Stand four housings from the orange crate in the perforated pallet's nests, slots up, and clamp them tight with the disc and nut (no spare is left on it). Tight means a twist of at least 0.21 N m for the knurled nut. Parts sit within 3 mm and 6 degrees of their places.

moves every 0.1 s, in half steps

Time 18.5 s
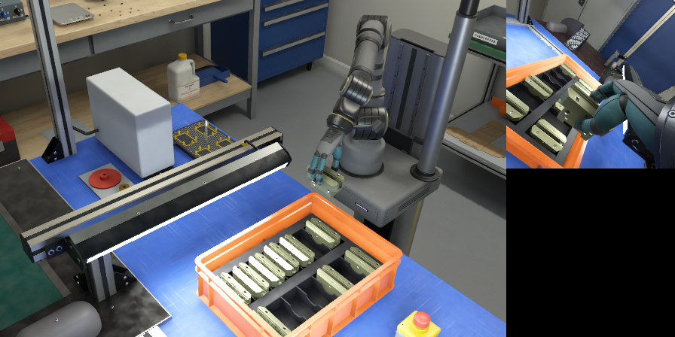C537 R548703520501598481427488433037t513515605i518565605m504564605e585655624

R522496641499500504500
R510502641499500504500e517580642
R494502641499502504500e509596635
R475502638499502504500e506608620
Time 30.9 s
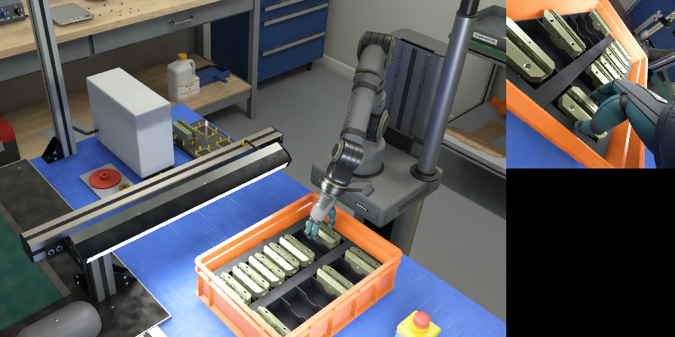C537 R549745514513598511425517436038t513513605i518564606m504564606e582655592

Rt500507499i500495499m500496498
R499500502t501522495i499487496m500491497
Rt503536488i499479493m500487496
R499496502t504538486i499477492m500487496
R499486502t504538486i499476492m500486496
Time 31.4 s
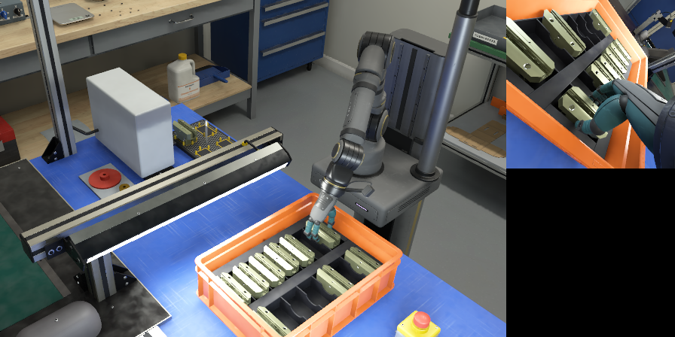C537 R549745514513598511425517436036t513514604i517562605m503563605e582655592

R499472502
R497452500
R497440500t503535487i501477493
R497440500t502533489i501478494m501487497
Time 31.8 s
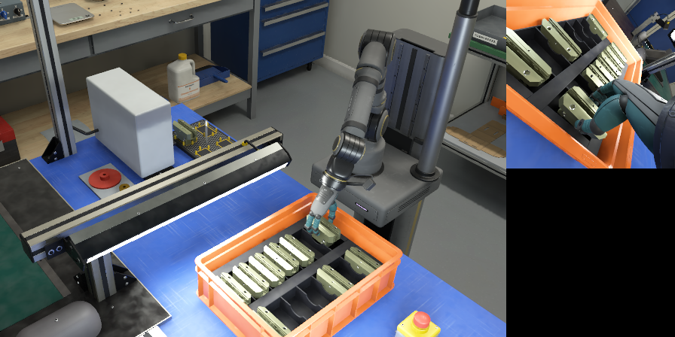C537 R549739514513598511425517436035t513515604i516562605m503562605e583654594

R499450502t502532490i501479495m501488497
R499468502t502530491i500480495
Rt502528492i499481495
Rt501526492i499483495m500489496
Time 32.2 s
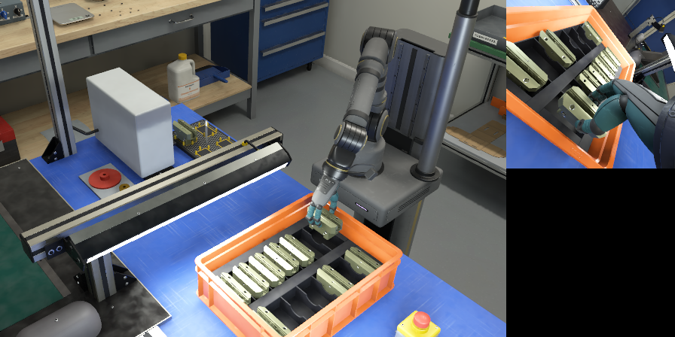C537 R549733514513598511425517436036t513514604i518563606m504563606e584653597

Rt501525494i499484496m500490497
Rt501524494
Rt501525494
Rt502526493
Rt502528492i500483495m500489497
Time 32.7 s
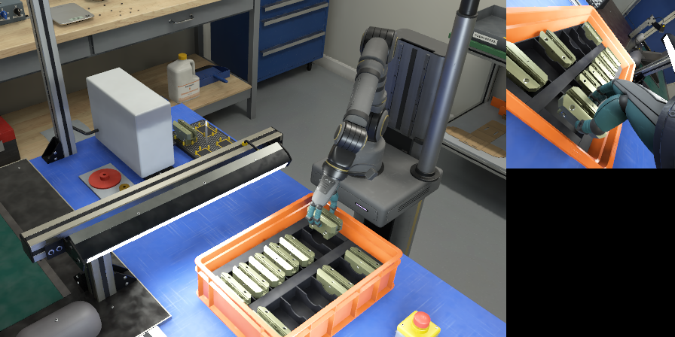C537 R549733514513598511425517436036t513514604i518562606m503563606e584653597

R499500502t502529492i499482495
Rt502531490i499480494m500488496
hold
Rt503532490
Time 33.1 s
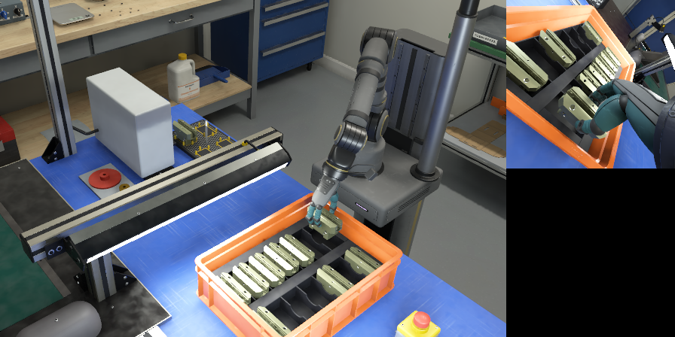C537 R549733514513598511425517436036t513514604i517562605m503563606e584653597

hold
hold
Rt502531490
hold
Rt502530491i500481495
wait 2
Re493500502
Rt502528492i500482495m501489497
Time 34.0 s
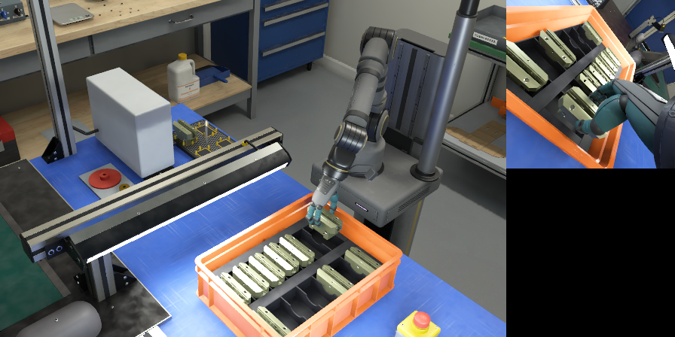C537 R549733514513598511425517436036t513514604i518562605m503563606e584653597

R497484500
R499466502
R499434502
R499404507
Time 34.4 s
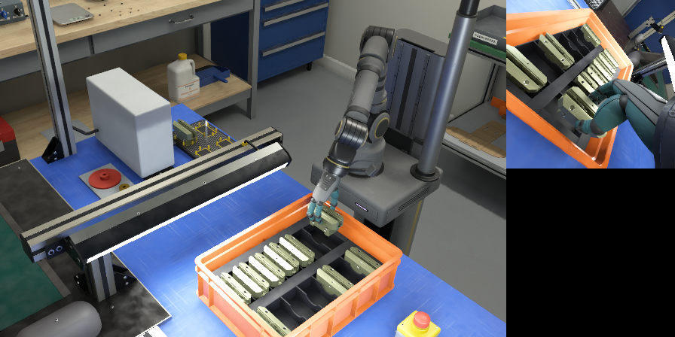C537 R549729514513598511425517436036t513514604i519562605m504563606e585653598

R502402535e553496539
R506420573e582500558
R510454610t502527492e601508572
R507480629
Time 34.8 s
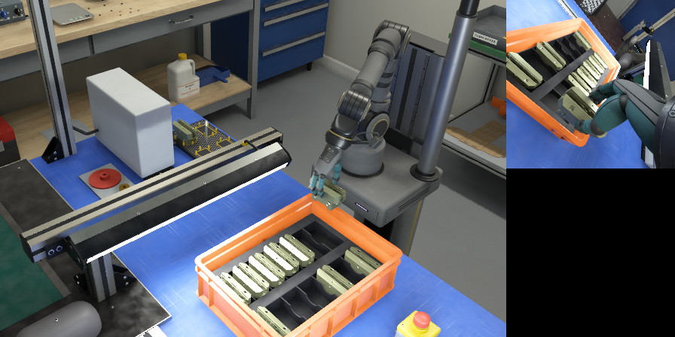C537 R550715524513599511425517436036t512514604i519562605m504563606e597653607

R498496636500498500500
R486502637
R472502636
R459502633502500501500
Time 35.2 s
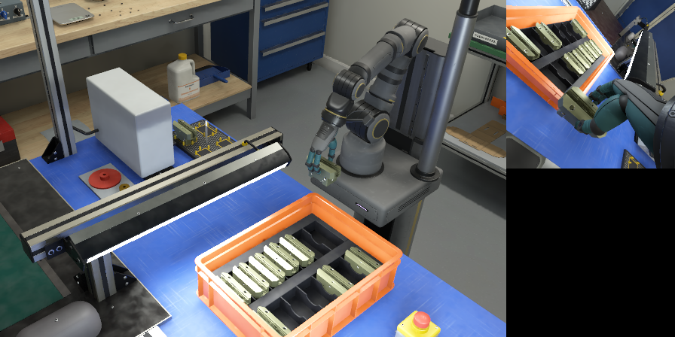C537 R548714547512599510426516435036t512514604i519562605m504563606e611658621

R445502628
R434502622
R424502619e503504505
R418504614e490494494
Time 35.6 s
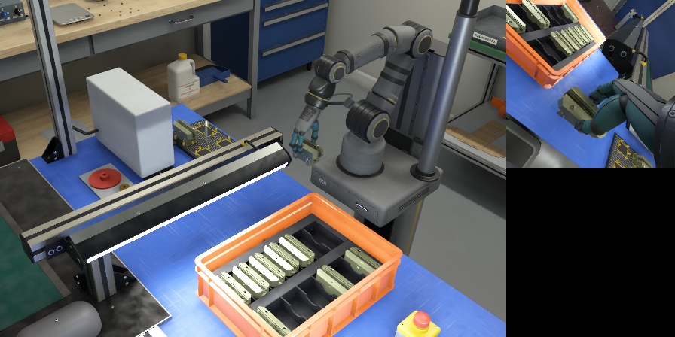C537 R538715568512599510425516435036t512514604i519562605m504563606e615661626

R412504611t503528492i498483495
R409508609
R407510608502500501500
R407514608
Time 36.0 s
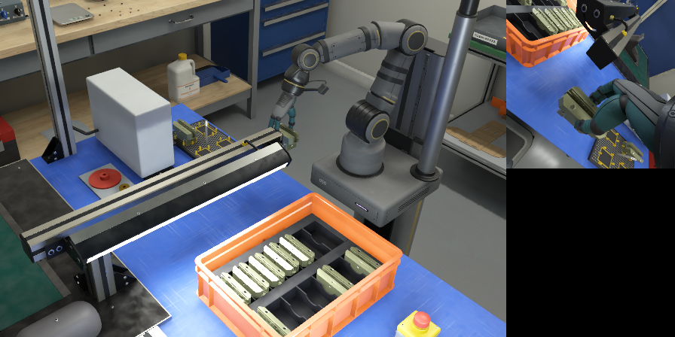C537 R523716587512599510426516435036t513514604i517562605m504563606e609658624

R408516606t503529491i500481495
R407518605503500503500
R405520603
R405522603
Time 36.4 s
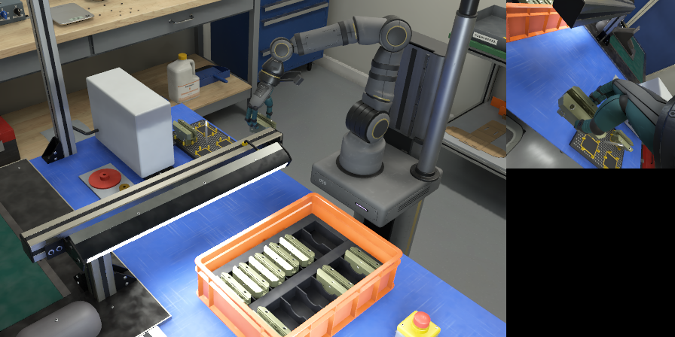C537 R508719605511599511426515435036t514514604i517562605m504563606e597654620

R405524603502500501500
R405524603
R403522604503500503500
R403520604
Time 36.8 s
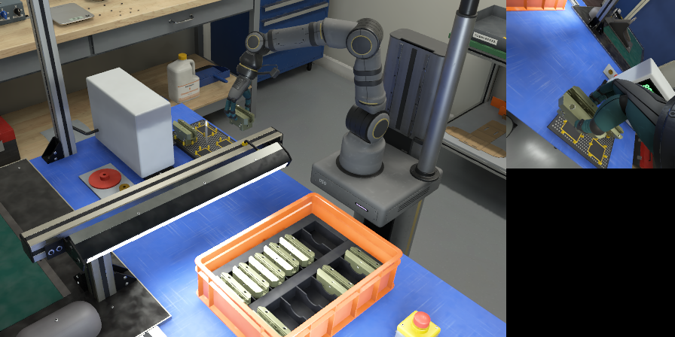C537 R492722622511599511426515435036t514514604i518563605m504563606e573654605

R403522604
R405526603500500503500
R408530600t501528492i500482495
R409536599
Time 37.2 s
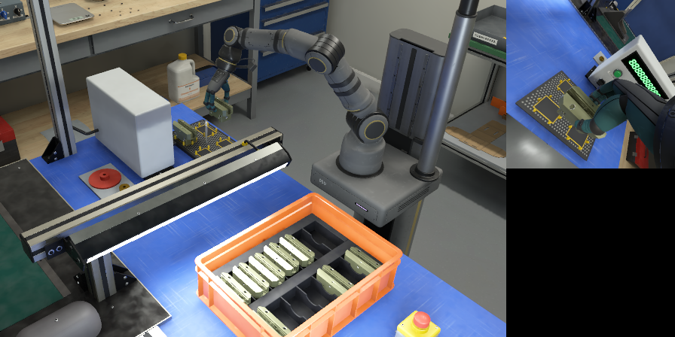C537 R475726639510599511426515434036t514514604i518563605m504563606e548666605

R425556583
R446580562
R469586534
R486572514
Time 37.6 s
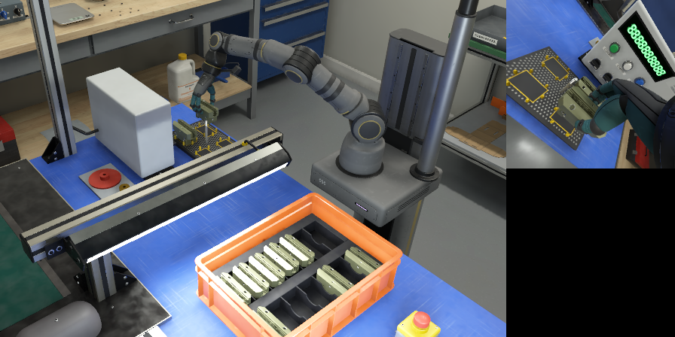C537 R465738651510599511426515434036t513514604i518563605m504563606e536679615

R495546503
R500522500
hold
hold
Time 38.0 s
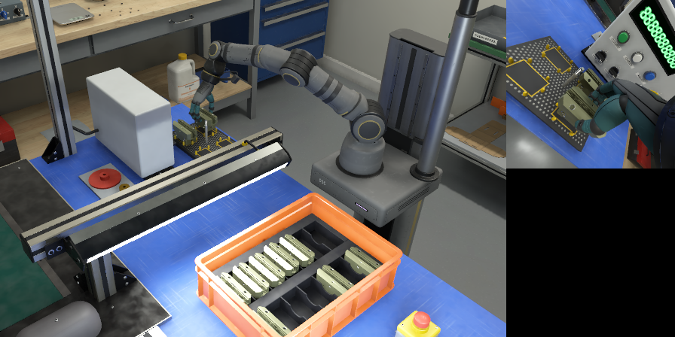C537 R464744652510599511426515435036t513514604i518563605m504563606e535681616

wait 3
R501496498
R503496497
hold
hold
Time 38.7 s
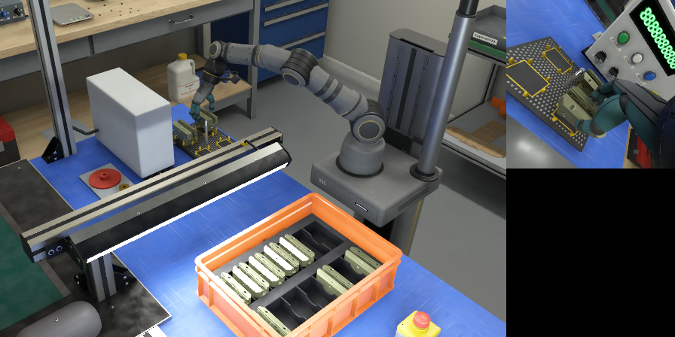C537 R464744652510599511426515435036t513514604i518563605m504563606e535680615

hold
R502506501503502503500
R503514503503502505500
R503518503
